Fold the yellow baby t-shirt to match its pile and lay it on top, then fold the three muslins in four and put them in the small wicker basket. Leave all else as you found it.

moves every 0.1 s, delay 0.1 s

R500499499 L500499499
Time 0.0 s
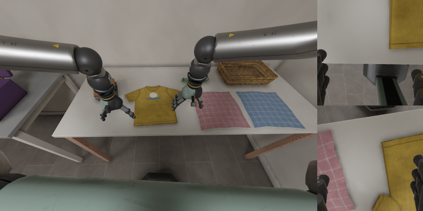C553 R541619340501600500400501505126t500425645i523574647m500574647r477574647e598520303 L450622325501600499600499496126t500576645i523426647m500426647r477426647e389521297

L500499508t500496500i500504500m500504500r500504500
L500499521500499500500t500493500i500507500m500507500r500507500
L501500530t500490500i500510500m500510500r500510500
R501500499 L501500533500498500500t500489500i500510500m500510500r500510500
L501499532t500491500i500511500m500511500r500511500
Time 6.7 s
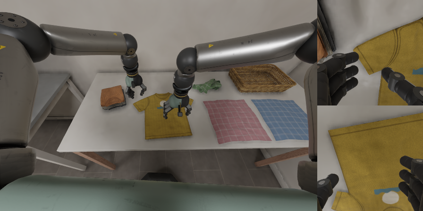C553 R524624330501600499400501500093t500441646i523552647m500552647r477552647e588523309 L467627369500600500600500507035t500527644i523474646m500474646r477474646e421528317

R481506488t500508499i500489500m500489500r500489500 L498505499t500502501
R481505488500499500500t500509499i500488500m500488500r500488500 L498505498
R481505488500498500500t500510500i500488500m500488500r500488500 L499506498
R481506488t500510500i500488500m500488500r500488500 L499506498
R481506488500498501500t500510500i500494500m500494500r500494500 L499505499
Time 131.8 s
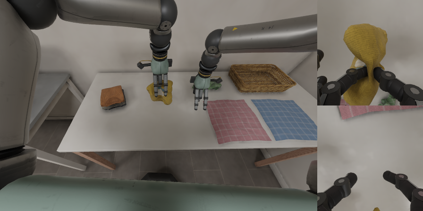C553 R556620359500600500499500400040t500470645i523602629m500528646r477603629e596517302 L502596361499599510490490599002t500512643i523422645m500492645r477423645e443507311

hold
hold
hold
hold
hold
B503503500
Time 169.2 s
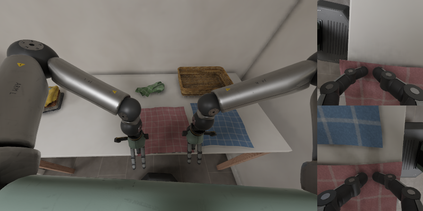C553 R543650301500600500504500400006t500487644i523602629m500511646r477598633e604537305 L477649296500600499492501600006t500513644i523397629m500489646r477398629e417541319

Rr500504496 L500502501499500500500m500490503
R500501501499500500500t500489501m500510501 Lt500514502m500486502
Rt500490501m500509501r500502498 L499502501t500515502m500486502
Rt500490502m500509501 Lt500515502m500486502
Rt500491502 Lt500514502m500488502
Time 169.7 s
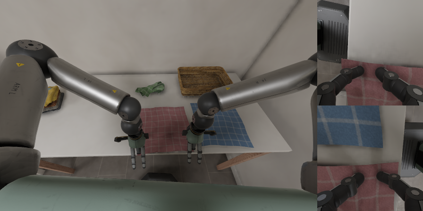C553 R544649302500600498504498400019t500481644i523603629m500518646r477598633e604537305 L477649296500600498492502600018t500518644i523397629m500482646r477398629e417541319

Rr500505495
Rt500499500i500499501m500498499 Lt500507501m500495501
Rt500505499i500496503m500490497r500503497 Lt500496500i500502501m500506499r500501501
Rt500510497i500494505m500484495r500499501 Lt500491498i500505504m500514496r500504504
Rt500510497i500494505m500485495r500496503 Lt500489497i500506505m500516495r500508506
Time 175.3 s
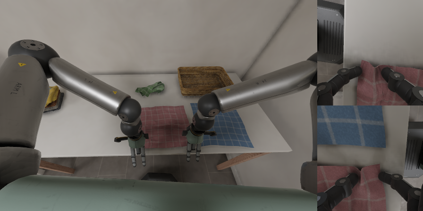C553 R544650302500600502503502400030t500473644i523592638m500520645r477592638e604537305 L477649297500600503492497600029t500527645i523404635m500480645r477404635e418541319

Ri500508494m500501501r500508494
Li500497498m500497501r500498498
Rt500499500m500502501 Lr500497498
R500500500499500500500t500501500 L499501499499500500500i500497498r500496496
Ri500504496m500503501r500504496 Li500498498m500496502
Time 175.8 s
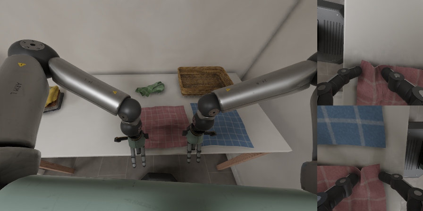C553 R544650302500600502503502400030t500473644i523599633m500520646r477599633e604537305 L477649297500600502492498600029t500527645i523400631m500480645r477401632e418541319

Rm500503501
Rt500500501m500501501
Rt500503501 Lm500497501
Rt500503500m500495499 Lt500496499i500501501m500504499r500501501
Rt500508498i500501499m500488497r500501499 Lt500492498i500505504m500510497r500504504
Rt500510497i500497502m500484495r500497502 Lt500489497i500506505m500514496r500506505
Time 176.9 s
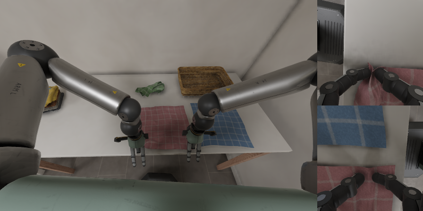C553 R544650302500600501503501400014t500482643i523596635m500513645r477596635e604537305 L476650297500600501492499600003t500515642i523407637m500494641r477405636e417541319

Rt500501500i500505496m500497500r500505496 Lt500496500i500507504m500503500
Rt500505498i500502498m500490497r500502498 Lt500497501i500507504m500501501r500504502
Rt500509496i500498502m500484494r500498502 Lt500498500i500507504m500500501r500505503
Rt500509497i500493505r500493505 Lt500495499i500506503m500505499r500505503
Lt500496499m500504499r500505502
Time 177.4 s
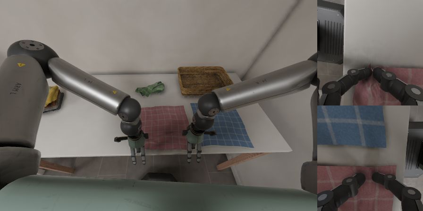C553 R544650302500600501503501400004t500485643i523599633m500507643r477599633e604537305 L476650297500600502492498600000t500513643i523417643m500495643r477413641e417541319

Rt500496503i500498501m500512505r500498501 Lt500498500i500503501m500501500
Rt500496503i500509493m500511505r500509493 Lt500499500i500500499m500499501
Lt500500501i500496498m500498502r500499499
R500500499t500497502 Lt500501501i500492496m500497502r500495497
Rt500497502 Li500490495r500492496
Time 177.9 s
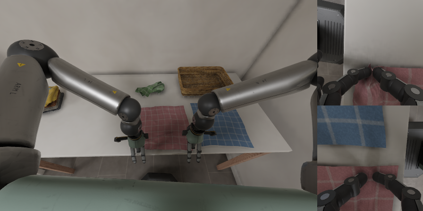C553 R544650302500600501503501400007t500487644i523600631m500511645r477600631e604537305 L476650297500600502492498600001t500513643i523420644m500494644r477418643e417541319

Rm500503502 Li500490494r500490495
Rt500496502m500504502 L500501499i500491495m500498501r500491495
Rt500495502 Li500493495m500497501r500494495
R500501499499500500500t500493501m500507501 Li500495496r500495496
R499501499497500500500t500495502m500505502 Li500495496
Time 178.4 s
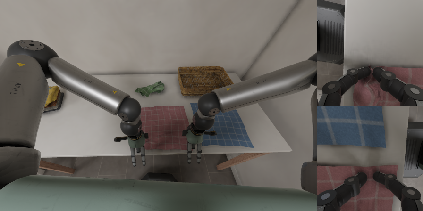C553 R544649302500600501503501400008t500486644i523602629m500512646r477602629e605537305 L477649297500600502492498600002t500513644i523405636m500493645r477407637e417541319

R499501500497500500500t500491501m500509501 Lr500496497
Rt500489502m500509501 Li500493494r500497498
Rt500488502m500509501
Lt500502501r500499499
Rt500488501m500507500 Lr500499499
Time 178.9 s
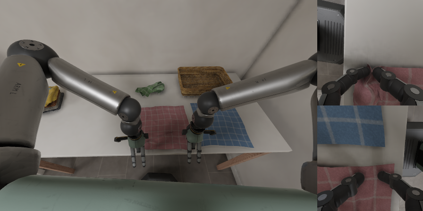C553 R543649302500600498503498400022t500481645i523602629m500520647r477602629e605537305 L477649297500600502492498600003t500513644i523402633m500492645r477401632e417541319

Rt500490501m500505500 Lr500498498
Rt500487501m500507500 Lr500499499
Rm500502500
Rt500488500m500503499
Rt500490500m500500499
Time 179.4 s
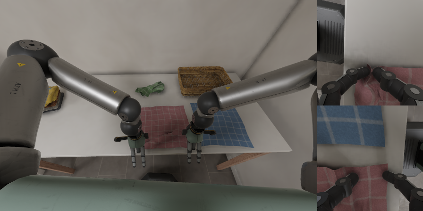C553 R543649302500600498503498400038t500472645i523602629m500527647r477602629e605537305 L477649297500600502492498600003t500513644i523403634m500492645r477400631e417541319

Rt500490500m500502500
Li500496496
R500502499502500500500t500495500
R500502499504500500500t500498500
R500502498504500500500t500500501
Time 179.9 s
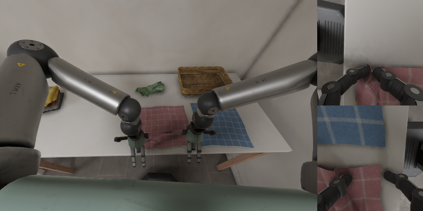C553 R543649302500600500503500400049t500462645i523602629m500529647r477602629e604537305 L477649297500600502492498600003t500513644i523403634m500492645r477400631e417541319

Rt500506500
Rt500507500
Rt500507500
hold
hold
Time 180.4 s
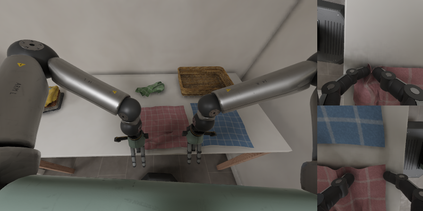C553 R543649302500600503503503400044t500467645i523602629m500528646r477602629e604537305 L477649297500600502492498600003t500513644i523403634m500492645r477400631e417541319

Rt500501500
Rt500501500m500500501
Rt500505499i500499501m500494499r500499501
Rt500509498i500496503m500487498r500496503
Rt500511497i500492506m500484496r500492506
Rt500510498m500486497
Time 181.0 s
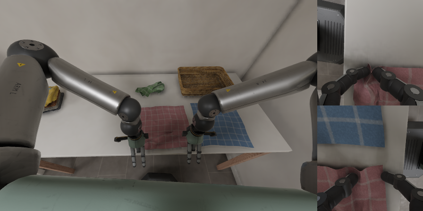C553 R543650302500600503503503400030t500474644i523600632m500521645r477600632e604537305 L477649297500600502492498600003t500513644i523403634m500492645r477400631e417541319

Rt500508499i500494505r500494505
Rt500504500i500493504m500499501r500493504
Rt500502501i500494504r500494504
Rt500500501i500498501m500503502r500498501
Rt500497501i500507496m500506502r500507496
Rt500494502i500511492m500509503r500511492
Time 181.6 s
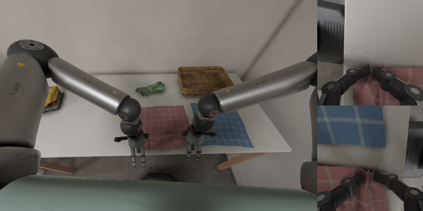C553 R543650302500600503503503400013t500482643i523590639m500513644r477590639e604537305 L477649297500600502492498600003t500513644i523403634m500492645r477400631e417541319

Rt500494502i500511492m500509502r500511492
Rt500493502i500505496m500509502r500505496
Rt500496501i500504496m500507502r500504496
Rt500497501m500506502
Rt500500501m500502501
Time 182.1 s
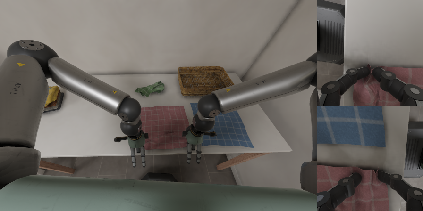C553 R543650302500600503503503400024t500477644i523601630m500519645r477601630e604537305 L477649297500600502492498600003t500513644i523403634m500492645r477400631e417541319

Rt500504499i500498502m500495499r500498502
Rt500508498i500494505m500489497r500494505
Rt500509497m500488496
Rt500506498i500494505m500493498r500494505
Rt500504500i500494505m500498501r500494505
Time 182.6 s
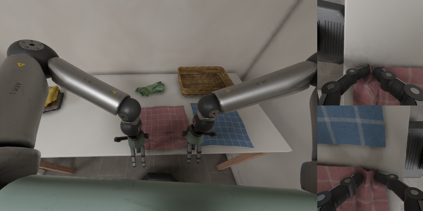C553 R543650302500600503503503400011t500482643i523598633m500511643r477598633e604537305 L477649297500600502492498600003t500513644i523403634m500492645r477400631e417541319

Rt500500501i500493505m500502502r500493505
Rt500502501i500493505m500499501r500493505
Rt500503500m500497499
Rt500505499i500495503m500494498r500495503
Rt500506499m500493498
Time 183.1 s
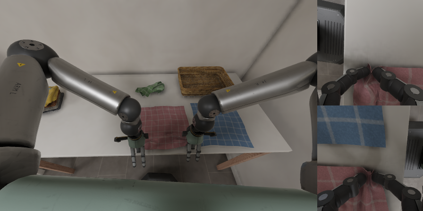C553 R543650302500600503503503400005t500486643i523589640m500509644r477589640e604537305 L477649297500600502492498600003t500513644i523403634m500492645r477400631e417541319

Rt500504499m500495499
Rt500502500i500497502m500498500r500497502
Rt500501501m500500501
Rt500500501i500500499m500502501r500500499
Ri500504497m500502501r500504497
R500500499t500501500i500506496m500498499r500506496 Lt500499500m500501500
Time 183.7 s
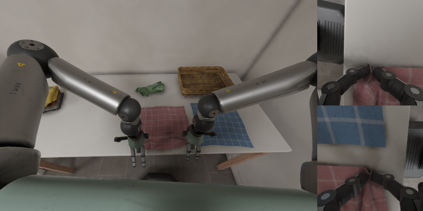C553 R543650302500600503503503400002t500488643i523584643m500508645r477584643e604537305 L477649297500600502492498600003t500513644i523403634m500492645r477400631e417541319

Rt500505499i500504498m500493497r500504498 L500500499t500496499i500497498m500506498r500503502
R500499499t500508497i500498501m500488495r500498501 L500499499t500493498i500501500m500511496r500506505
Ri500495503r500495503 Lt500492497i500504503m500512495r500506505
R500494500499499500500i500495503r500495503 L500495499t500492497i500506505r500506505
R500480501498497500500i500494503m500489495r500494503 L499481501499500500500i500507505m500511495r500507505
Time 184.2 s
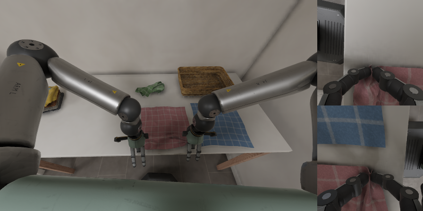C553 R543649302500600503503503400000t500489643i523586641m500507644r477586641e604537305 L477649297500600501492499600000t500511644i523404635m500495644r477404635e417541319

R499469503497496500500e503475492 L499469503t500492497i500507504r500507504
R500468504i500496502 L499468504499500500500i500503502r500506504
R499470505498499499500i500496502r500496502 L499471506498501500500r500506503
R500473505498500499500 L500473507i500496498r500506503e491479491
R500474506498500500500 L500474507498500500500e493479491
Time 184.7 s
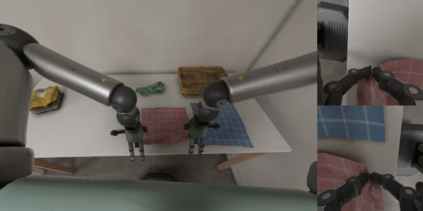C553 R543636304500600499507499400000t500489643i523580644m500507644r477580644e606526301 L476636299500600499493501600000t500511644i523414642m500495644r477413641e413531315

R500473505 L500473506498500500500r500505502
R499475508499501500500 L500475508r500505502
R499482516498501499500 L499482517498500500500i500501500
R498487525497500500500 L498488525497500500500
R498491529e491495503 L498491529i500502501
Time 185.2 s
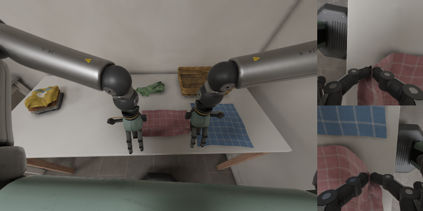C553 R543623310500600496507496400000t500489643i523578645m500507644r477578645e607519298 L476623305501600496493504600000t500511644i523412640m500495644r477421644e408522311

R498491529498500500500 L498491529498500500500i500505503
R498490527498500499500 L498490527498500500500
R499491523 L499490523
R499494512500500500500 L499494512499500500500
R500498503 L500498503
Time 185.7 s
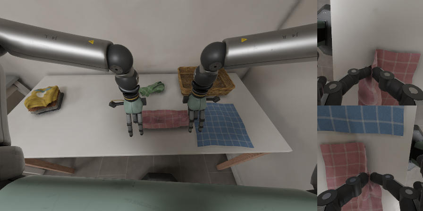C553 R542618324501600492507492401000t500489643i523578645m500507644r477578645e602516299 L475618320501600492493508599000t500511644i523417643m500495644r477422645e407521309

hold
R500500498500500500500 L500500498501500500500
hold
hold
hold
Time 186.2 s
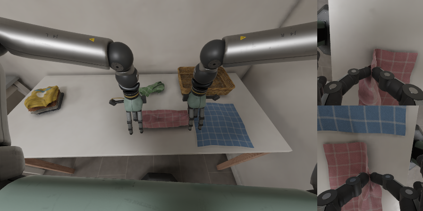C553 R542618325501600491507491401000t500489643i523578645m500507644r477578645e602516299 L475618321501600492493508599000t500511644i523418644m500495644r477422645e407521309

R500499499
hold
L500499499
hold
R500503502499500500500 L501503504499501500500
R501509507498501500500 L502508510
R502512511498502500500 L502512514498502500500e510505506
R503513512498502500500 L501514515498502500500
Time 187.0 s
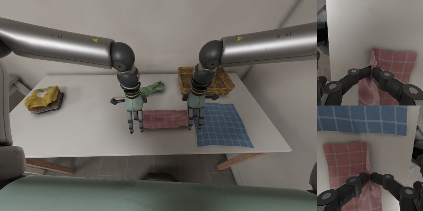C553 R542619327501599490506490401000t500489643i523578645m500507644r477578645e601518301 L476619323501600491494509599000t500511644i523418644m500495644r477422645e409522311

R503513510498502500500 L501513515498502500500
R502512510498502500500 L502512515498502500500
R501513511498501500500 L502513515498501500500
R500515514498501500500 L500515514498500500500
R500516515498501500500 L499516515497500500500
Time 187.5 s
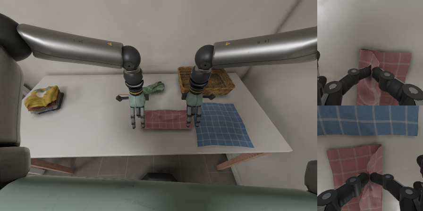C553 R544627333500599485503485401000t500489643i523578645m500507644r477578645e598523304 L477627332500599486498514599000t500511644i523418644m500495644r477422645e414526314

R499516515498500500500 L499516515497500500500
R499516515497500500500 L500516515498500500500
R500516515497500500500e478511512 L500516515498500500500
R500515512498500500500 L500515512498500500500
R500513509498500500500 L499514509498500499500
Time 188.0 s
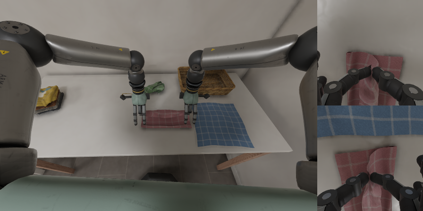C553 R543636342500598480502480402000t500489643i523578645m500507644r477578645e590529310 L476636340500598480498520598000t500511644i523418644m500495644r477422645e420532317

R499512506 L500512506498500499500
R499512506499500500500 L500512505498500500500
R500512506498500500500 L500512506498500500500
R500512506498500500500 L500512506498500500500
R500509504 L499508504
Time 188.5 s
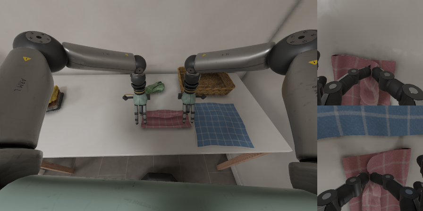C553 R543643347500597476502476403000t500489643i523578645m500507644r477578645e584534313 L476644345501597476498524597000t500511644i523418644m500495644r477422645e425537320

R500503501499500500500 L499503501
L500500499500500500500
hold
hold
hold
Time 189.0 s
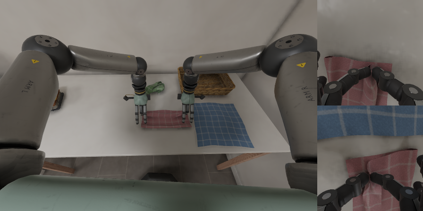C553 R543646348500597474502474403000t500489643i523578645m500507644r477578645e582536314 L476646346501597475498525597000t500511644i523418644m500495644r477422645e427539320

R499501498502500500500 L500500498502500500500
R498501496504500500500 L501501496504500500500
R499501496506500500500t500503499i500506497m500495498r500506497 L501500497505500500500t500497498i500495497m500505497r500494497
R500500499506500500500t500495501i500514492m500506501r500514492 L501499499506500500500t500505500i500489493m500493500r500483491
R500499500506500500500t500489501i500522485m500513502r500523485 L501500500507500500500t500511501i500482487m500485502r500480488
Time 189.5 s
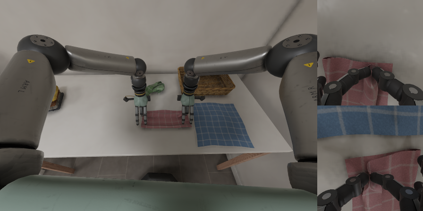C553 R543647347500598480502480402001t500489643i523580644m500507644r477580644e585536313 L477647346501598480498520598000t500511644i523416643m500494644r477419644e425539320

R499499501506500500500t500488501i500518487m500514502 L500500500506500501500t500512502i500485489m500484503r500484490
R500500500507500500500t500491501i500513490r500512491 L500500500506500501500t500509501i500489491m500489502r500490492
R500500500507500500500m500504501 L500500501507500500500r500494495
R500500500506500500500i500502498r500502498 L500500500507500500500t500502500m500499500e498497499
R500500501506500500500i500501500r500501499 L499500501506500500500r500498498
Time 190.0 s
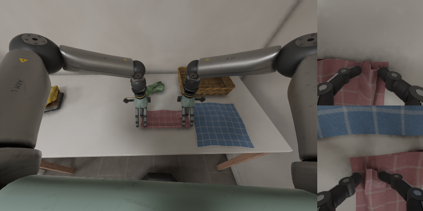C553 R543647348500600492502492400025t500478645i523602629m500521647r477602630e589535311 L477647347500600493498507600026t500523645i523398630m500479647r477399630e421538319

R500500505504500500500 L500500505504500500500
R500500509503500501500 L500500510502500500500
R499500512 L499500512502500500500
R500500512502500500500 L499500512502500500500
R499500512 L499499512502500500500
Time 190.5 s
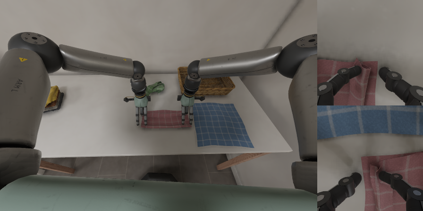C553 R543647353500600498502498400026t500477645i523603629m500521647r477602629e590535311 L476648351500600499498501600026t500523645i523397629m500479647r477398629e422537319

R500500512502500500500 L499499512502500500500
R500500512502500500500 L500500511502500500500
R500499511502500500500 L500500511502500500500
R500499506 L500500506
L500499501
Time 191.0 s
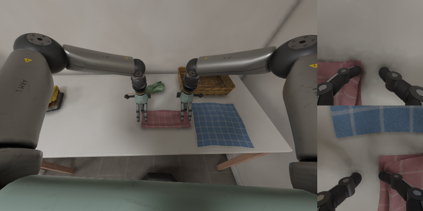C553 R543648360500600501503501400026t500477645i523603629m500521647r477602629e587536312 L476648358500600502498498600026t500523645i523397629m500479647r477398629e424538319

hold
hold
hold
R499493498t500498500m500502500 L501493498t500502500m500498500
R498487496499500500500 L502487496499500500500
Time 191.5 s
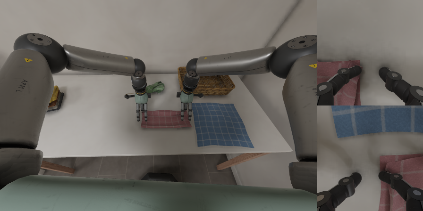C553 R543648360500600502503502400026t500477645i523603629m500521647r477602629e587536312 L476648358500600502498498600026t500523645i523397629m500479647r477398629e424538320

R498483494 L502483494499499500500
R498485492499499500500 L502485493499499500500
R497490488e500492498 L504490491
R497495483 L504495488
R497497480 L504497486
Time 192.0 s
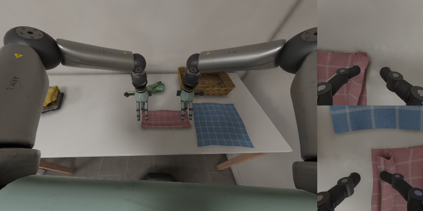C553 R541641356500600500503500400029t500476645i523603629m500523647r477602629e588531311 L478641355500600500497500600030t500525645i523397629m500477647r477398629e423534319

R496497481 L505498487
R497498488 L504499492
L501499497
hold
hold
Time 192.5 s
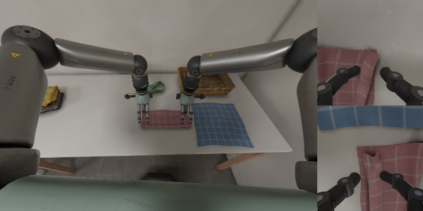C553 R540640350500600500503500400030t500475645i523603629m500523647r477602629e591530310 L480640351500600500497500600030t500525645i523397629m500477647r477398629e422534319

R503506497 L498506499500505500500e503501501
R505513496501500500500 L496513499501510500500e504504502
R506516495502500500500 L495516500501511500500
R506515496502500500500 L496514500501510500500
R504510497 L497509500501507500500
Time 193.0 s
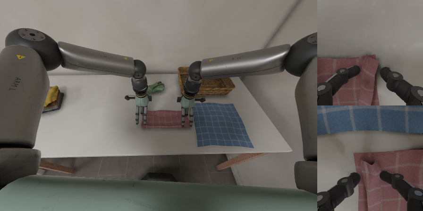C553 R542646349500600502503502400030t500475645i523603629m500523647r477602629e592533310 L478646351500600501510499600030t500525645i523397629m500477647r477398629e422535319

R501504499501500500500 L499504499
R500502499 L499502499
R500502499 L500502499
R500501499 L500501499
hold
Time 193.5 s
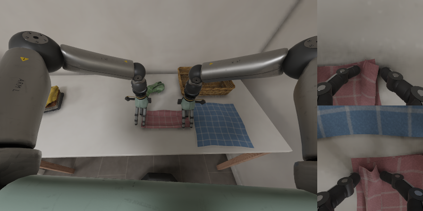C553 R543649348500600503503503400030t500475645i523603629m500523647r477602629e593535310 L478649351500600502514498599030t500525645i523397629m500477647r477398629e423537319

Rt500502500m500498500 Lt500498500m500502500
Ri500499501m500495499 Li500501501m500503499
Rt500506498i500497503m500490497r500496503 Lt500494499i500504503m500509498r500503503
Rt500501500i500500499m500498500r500501500 Lt500499500i500500501m500501500r500499500
Rt500501500i500501499m500500501r500501499 Lt500496499i500501501m500505499r500502502
Ri500502498m500501501 Lt500499500i500498498m500499501r500499499
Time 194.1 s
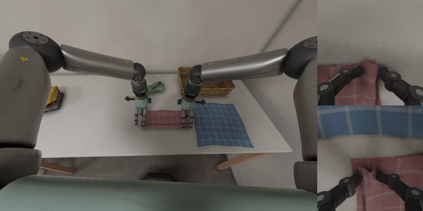C553 R543649348500600503503503400020t500479644i523601631m500517646r477601630e593535310 L478649351500600502514498599022t500522645i523399630m500482646r477398629e423537319

Rt500504499i500498502m500494498r500498502 Lt500498500i500499500m500502500
Rt500502500i500501500m500498500r500501500 Lt500495499i500502502m500506498r500500499
Rt500501500m500499500 Lt500498501i500499499m500501501r500498498
Rt500503499i500499501m500495498r500498501 Lt500499500i500499500m500502500
Rt500501501i500499500m500501501r500500499 Lt500495498i500503502m500507498r500499499
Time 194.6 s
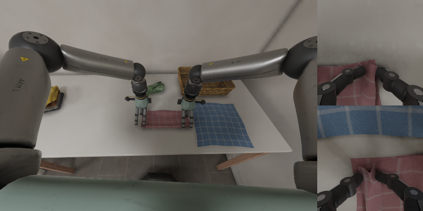C553 R543649348500600503503503400017t500480644i523603629m500515646r477602630e593535310 L478649351500600502514498599015t500518644i523399630m500485646r477401632e422537319

Rt500501500m500498500r500501499 Lt500490497i500506505m500514495r500503502
Rt500504499i500499501m500494498r500501499 Lt500491497i500509507r500506505
Rt500501501i500503497m500500501r500504496 Lt500492498i500506504m500509497r500506504
Rt500500501m500500501 Li500503502r500504503
Rt500503499i500502498m500496499r500503497 Lt500497500i500501500m500503500r500503502
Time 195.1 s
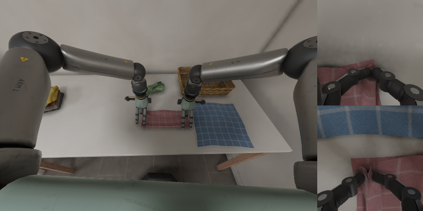C553 R543649348500600503503503400011t500483644i523599632m500511645r477598633e593535310 L478649351500600502514498599000t500510642i523411640m500495643r477408638e422537319

Rt500509497i500498501m500487495r500499500 Lt500500501m500501501r500504503
Ri500495504r500496503 Lt500501501i500496497m500499501r500501500
Rt500506498i500495504m500493497r500496503 Li500493495m500498501r500498498
Rt500502500i500496503m500498500r500497502 Lt500501501i500491494m500498501r500495496
Rt500501500i500499501m500500501 Li500490493m500498502r500492494
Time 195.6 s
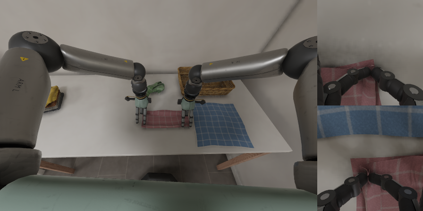C553 R543649348500600503503503400000t500487643i523592638m500505643r477591639e593535310 L478649352500600502514498599000t500511643i523413642m500494644r477413641e422537319

Rt500500501i500501499m500502501r500503498 Lt500501501i500491493m500498502r500490493
Ri500503498m500502501r500506496 Li500493494m500498501r500491493
Ri500505496m500502501r500507495 Li500494495r500492494
Ri500506495m500502501r500506495 Li500493495r500494495
Rt500499500i500506495r500505496
